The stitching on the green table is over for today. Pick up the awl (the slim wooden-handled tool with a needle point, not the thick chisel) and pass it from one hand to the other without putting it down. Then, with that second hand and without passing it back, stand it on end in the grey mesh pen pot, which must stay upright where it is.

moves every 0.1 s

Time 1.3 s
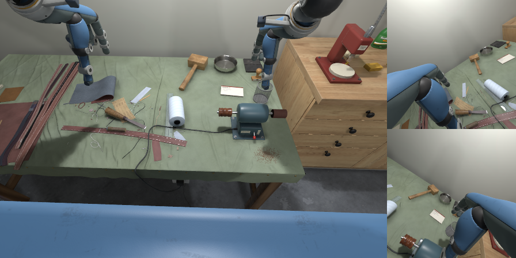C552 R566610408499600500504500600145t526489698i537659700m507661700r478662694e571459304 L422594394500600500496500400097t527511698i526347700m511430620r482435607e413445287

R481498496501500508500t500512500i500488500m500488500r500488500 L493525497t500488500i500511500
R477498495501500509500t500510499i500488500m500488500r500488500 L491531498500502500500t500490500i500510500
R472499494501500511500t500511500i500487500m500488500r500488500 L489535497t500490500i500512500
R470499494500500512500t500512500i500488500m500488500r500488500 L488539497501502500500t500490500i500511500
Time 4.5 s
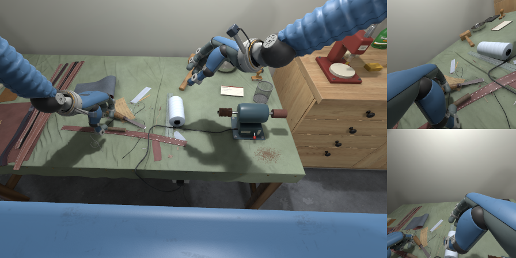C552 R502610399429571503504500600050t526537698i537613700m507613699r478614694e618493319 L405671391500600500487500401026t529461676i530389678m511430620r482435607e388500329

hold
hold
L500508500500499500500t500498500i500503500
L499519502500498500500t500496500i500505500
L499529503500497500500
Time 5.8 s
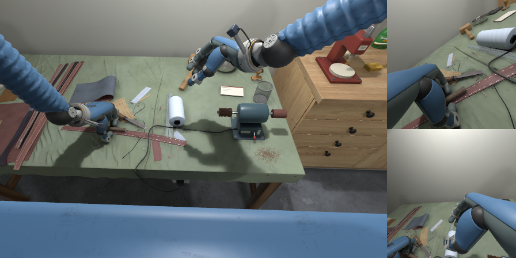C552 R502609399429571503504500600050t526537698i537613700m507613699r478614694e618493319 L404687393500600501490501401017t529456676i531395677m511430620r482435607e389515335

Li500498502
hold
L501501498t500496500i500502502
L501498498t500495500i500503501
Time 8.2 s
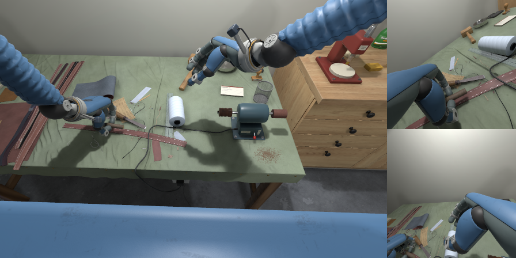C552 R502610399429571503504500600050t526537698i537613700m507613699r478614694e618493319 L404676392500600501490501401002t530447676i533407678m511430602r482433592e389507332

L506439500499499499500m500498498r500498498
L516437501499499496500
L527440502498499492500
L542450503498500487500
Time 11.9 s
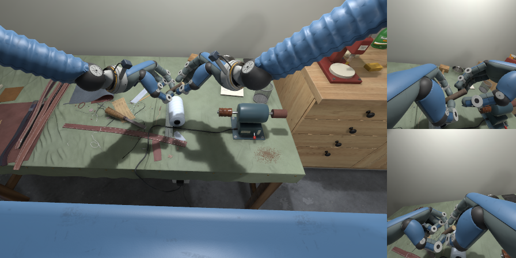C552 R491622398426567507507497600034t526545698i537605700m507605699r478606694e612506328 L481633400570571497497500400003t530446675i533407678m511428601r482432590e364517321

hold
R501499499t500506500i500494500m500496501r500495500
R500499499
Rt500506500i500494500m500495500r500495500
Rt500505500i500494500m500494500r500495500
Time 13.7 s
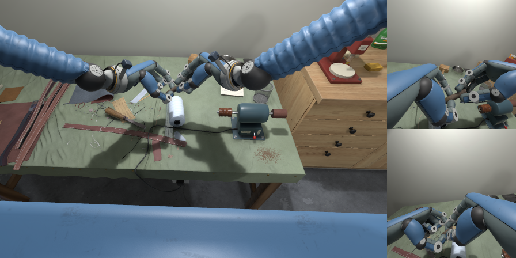C552 R491622398426567507507498600007t526558698i538591700m507591700r478585694e612507328 L481633400570571498497500400003t529447676i533407679m511428601r482432590e364517321

R501497499i499493497 L501497499t500501500i500499500
Rm500497498 Lt500502500i500498500
Ri499493498 Lt500503500i500497500
L501498498t500504500i499496499
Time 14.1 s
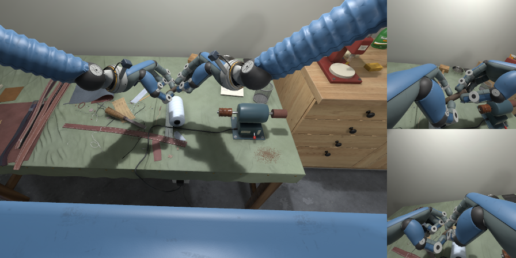C552 R491622398426567507507498600007t526558698i537590700m507591699r478585694e612506328 L481633400570571498497500400007t529449676i532404679m511428601r482432590e364517321

R502498498 L501497498t500512502i498487500m500502508r500502507
R507493498 L497494498t500511500i498486500m500501509r500504510
R514487498 L492490499m500499511r500504511
R524478497 L485484499m500500510r500501509
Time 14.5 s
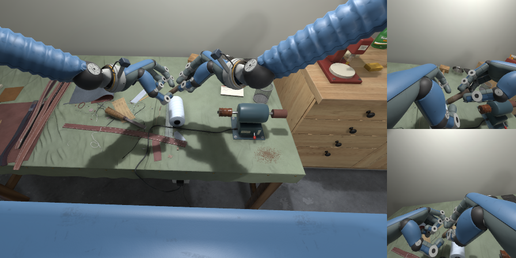C552 R493620398426567507507497600007t526558698i537590700m507591699r478585694e613505327 L480632400571571498497500400025t529461676i530390679m511429612r482436601e363516320

R533471497 L480478499m500500509r500500506
R543467502500499496500 L472473498m500501506
R552467507499499492500t502511497i500493497 L465471497r500500502
R557472517499499487500i500492497 L458472494
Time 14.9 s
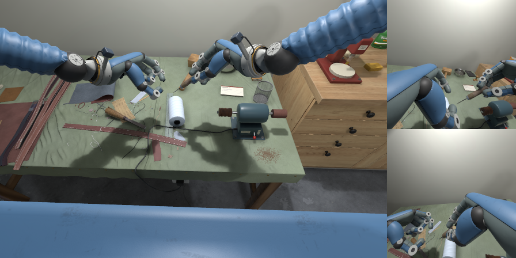C552 R507610399430571506506497600006t526558698i537590700m507591699r478585694e621496319 L470623400570571498497500400025t529461676i530390679m511430619r482436606e356512313

R559477523499500483500 L454474492
R559484529499500480500m501496499 L456478491
R559488532499500478500 L460481492
R559491534499500476500 L467485493500501500500
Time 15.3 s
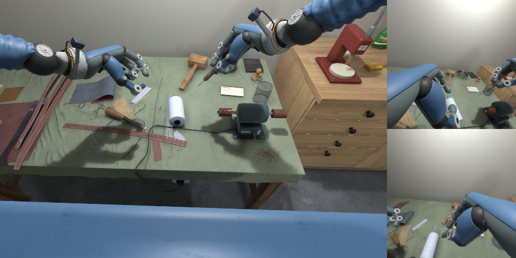C552 R528606408446584504505498600006t527558698i538589700m507591700r478585694e616479311 L455617397571571498497500400025t529461676i530389679m511430619r482436606e345510301

R559492535499500475500 L475488494
R559491535500500475500 L485492495
R558491535500501475500 L493495497
R558492534500501475500 L499497498
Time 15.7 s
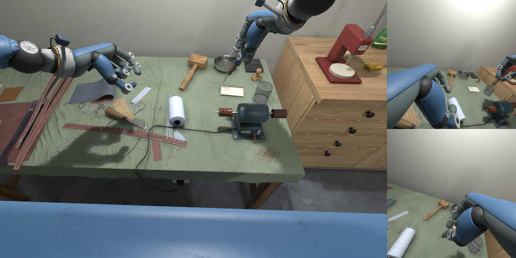C552 R548605420470595502504499600006t527558698i538589700m507591700r478585694e599468309 L450614396571571498497500400025t529461676i530389679m511430619r482436606e340511294

R557494534500501475500
R557496535500500475500
R556500534501500475500
R556508533501500477500
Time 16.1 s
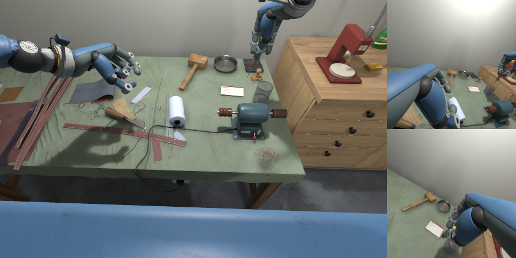C552 R569605431496600500503500600006t527558698i538589700m507591700r478585694e581468312 L450614396571571498497500400025t529461676i530389679m511430619r482436606e340511294

R553517531501500480500
R546528526501500486500
R537537521502500491500
R527539514502500495500
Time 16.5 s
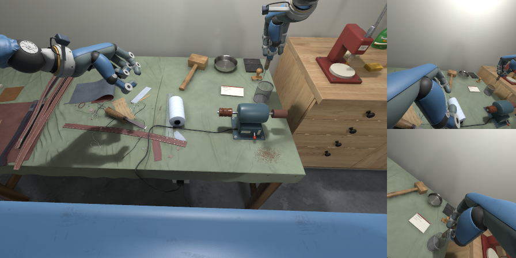C552 R585614440510599499503500600006t527558698i538589700m507591700r478585694e575478320 L450614396571571498497500400025t529461676i530389679m511430619r482436606e340511294

R519534509
R511520505
R506509501
R502501499
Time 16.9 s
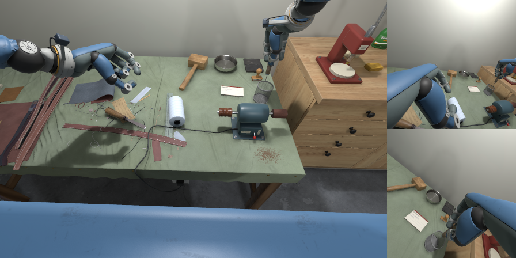C552 R588622442512599501503499600006t527558698i538589700m507591700r478585694e576484324 L450614396571571498496500400025t529461676i530389679m511430619r482436606e340511293

Rt502509497i499494498
Rt502507498i499495498m500497498
R502500500
R505506505m500497499
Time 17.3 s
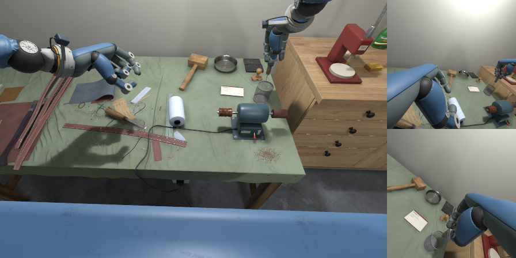C552 R588622442512599501503498600006t527558698i537590700m507591699r478585694e575485324 L450614396571571498496500400025t529461676i530389679m511430619r482436606e340511294

R509513510
R508524510
R505533507
R500541502t501509498
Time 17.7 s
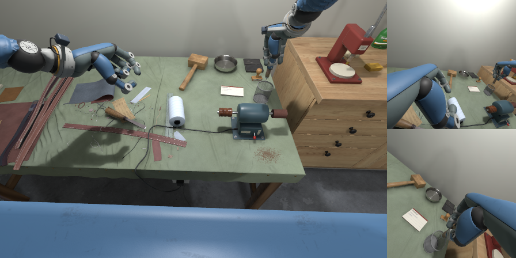C552 R590631445512599500503500600006t528558698i537589700m507591700r478585694e577491328 L450614396571571498497500400025t529461676i530389679m511430619r482436606e340511294

R497545500t501510497i499494498m501496498
R496544499t501511497i499493498
R496540498
R497533498
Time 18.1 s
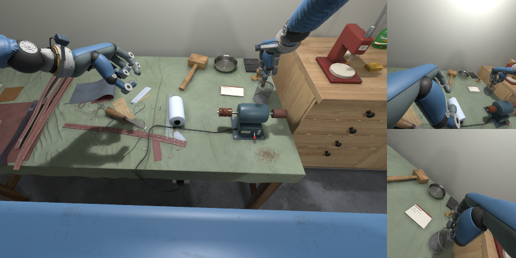C552 R589645446512599500503499600006t528559698i537590700m507591699r478585694e576502333 L450614396571571498497500400025t529461676i530389679m511430619r482436606e340511293

R497527498
R498521498
R499515499t500507498i499495498m500497499
R500508499
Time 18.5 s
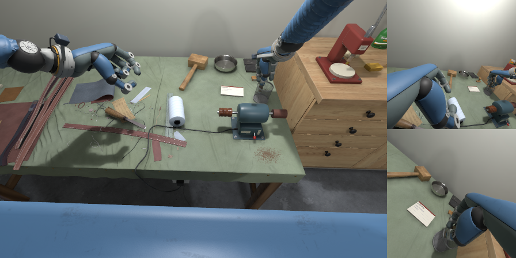C552 R588653446512599501503499600006t528558698i537589700m507592700r478585694e574508335 L450614396571571498497500400025t529461676i530389679m511430619r482436606e340511293

hold
R501501498t500508497m501496498
Rt500510497i500494498
Rt500511497m501495498
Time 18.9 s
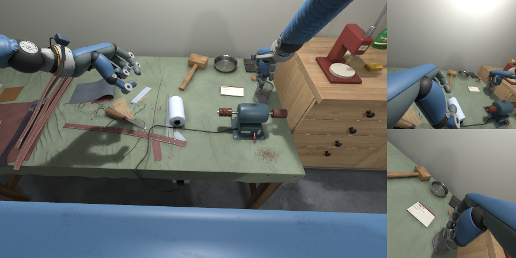C552 R588653446512599501503498600006t528558697i537589699m507592699r478585694e574508335 L450614396571571498496500400025t529461676i530389679m511430619r482436606e340511294

Rt500508498i500496499m500496499
R501500498t500503500i500499500m500499500
R500500498t500499500i500501500m500501500r500501500
Rt500498500i499502500m500502500r500503500
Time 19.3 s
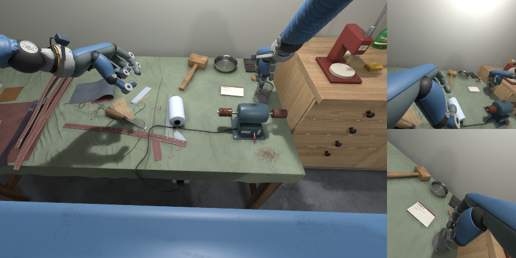C552 R588653446512599501503498600008t528557698i537590700m507593700r478585694e574508335 L450614396571571498496500400025t529461676i530389679m511430619r482436606e340511294

Rt500496500i499504500m500503500r500504500
Rt500496500i500505500m500504500r500505500
Rt499488500i500514500m500512500r501510499
R501497498t499481500i500520500m500515499r500518500
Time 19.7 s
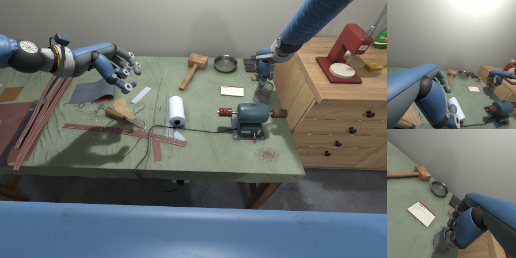C552 R588653446512599501503498600026t527549698i537600700m507602700r479594693e574509335 L450614396571571498496500400025t529461676i530389679m511430619r482436606e340511293

R501496498t499480500i500519500m500515499r500525500
R500491499i500514500m500513500
R499483499r500512500
R497472499
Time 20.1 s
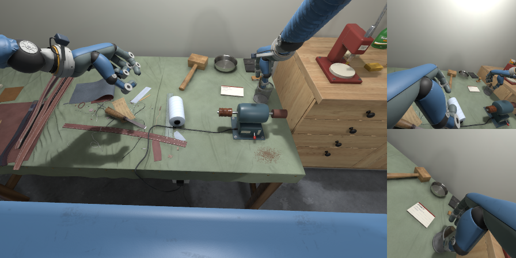C552 R587650446512599502503498600059t526532698i537618700m507617699r478617694e574507335 L450614396571571498496500400025t529461676i530389679m511430619r482436606e340511293

R496462497
R496452493
R496445488
R497445481
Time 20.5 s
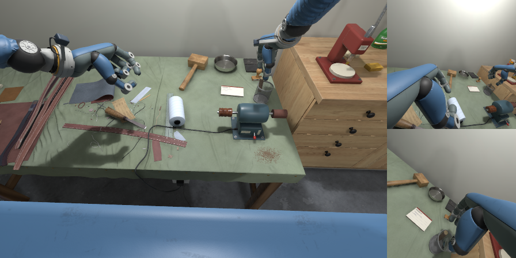C552 R586635444512599502503497600060t526532698i536618700m507618700r478618694e572496330 L450614396571571497496500400025t529461676i530389679m511430619r482436606e340511293

R498450477
R500460476
R500470480
R500482487
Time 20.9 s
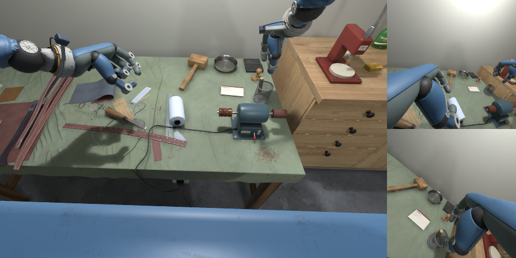C552 R585622437512599503503497600060t526532698i536618700m507618700r478618694e572482323 L450614396571571497496500400025t529461676i530389679m511430619r482436606e340511294

R500491493
hold
hold
hold
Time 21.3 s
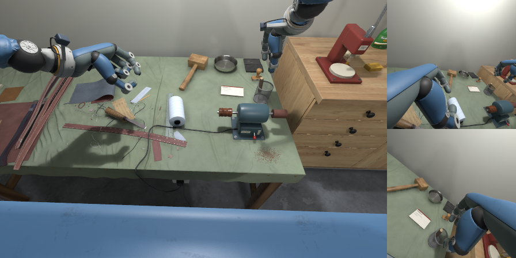C552 R585621436512599501503498600060t526532698i536618700m507618700r478618694e572480321 L450614396571571497496500400025t529461676i530389679m511430619r482436606e340511294

hold
hold
hold
hold
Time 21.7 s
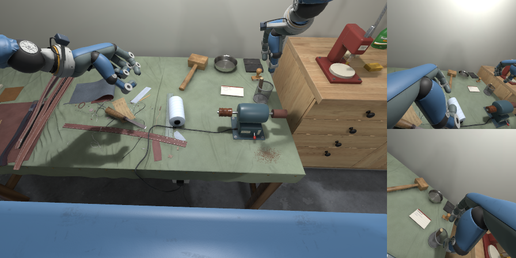C552 R585621436512599501503498600060t526532698i536618700m507618700r478618694e572480321 L450614396571571498496500400025t529461676i530389679m511430619r482436606e340511294

hold
hold
hold
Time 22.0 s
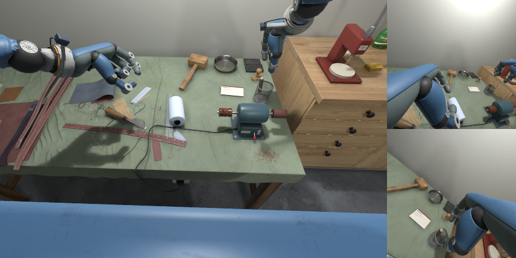C552 R585621436512599501503498600060t526532698i536618700m507618700r478618694e572480321 L450614396571571498496500400025t529461676i530389679m511430619r482436606e340511294

R501498498
done
